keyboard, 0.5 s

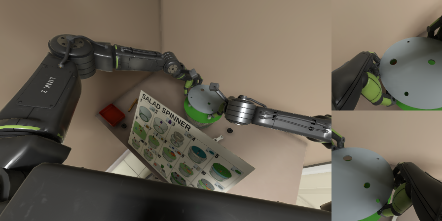R 241 468 315, -19 95 24, 76 -2 65, 29, tips 16 17 107, 16 77 108, 6 43 74, -10 40 66, -21 40 59. L 142 466 425, 21 96 -21, -76 2 -65, 28, tips 16 -17 107, 16 -77 107, 6 -43 74, -10 -40 66, -22 -39 60. Base. Head 9 56. Camera 604, 0 83 56, 100 0 0

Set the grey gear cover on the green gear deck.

R> d4 f5 s5 middle 0 1 -1 L> a3 f4 w1 x1 middle 0 -1 0
